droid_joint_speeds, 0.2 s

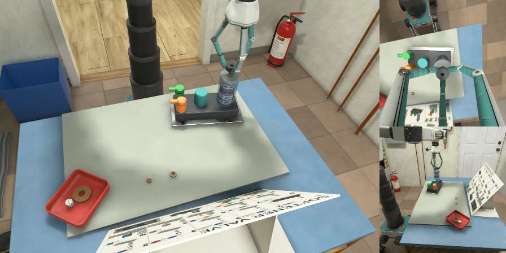R joints 86 -1 -94 72 -93 85 -157, 477 185 1000, 0 0 -100, 64 77 0, 27, tips 0 -20 198, 17 10 199, -18 10 199. Torso joints 463. Base. Camera 1053 -147 1484, -61 23 -76, 30 95 5

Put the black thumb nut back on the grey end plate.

[-0.04, -0.01, -0.03, -0.02, -0.03, -0.04, -0.01, 0.93, 0.000, 0.000, 0.000, 0.000, 0.000, 0.000, 0.000, 0.000, 0.000, 0.000, 0.000, 0.000, 0.00]
